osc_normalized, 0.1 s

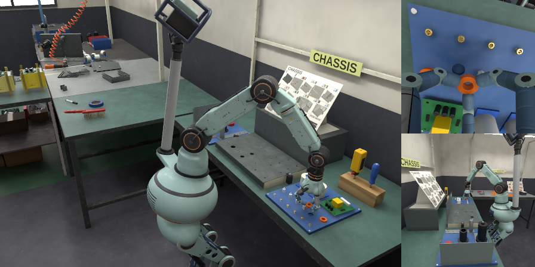R 331 -378 34, 0 0 -100, 30 95 0, 24, tips 0 -21 132, 18 10 131, -16 10 132. Base. Camera -599 -1188 961, 40 80 -45, 90 -44 0

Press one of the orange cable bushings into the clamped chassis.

[0.009, 0.140, 0.030, 0.000, 0.000, 0.000, 0.87, 0.000, 0.000, 0.000, 0.000, 0.000, 0.000, 0.000, 0.000, 0.000, 0.000, 0.000, 0.000]
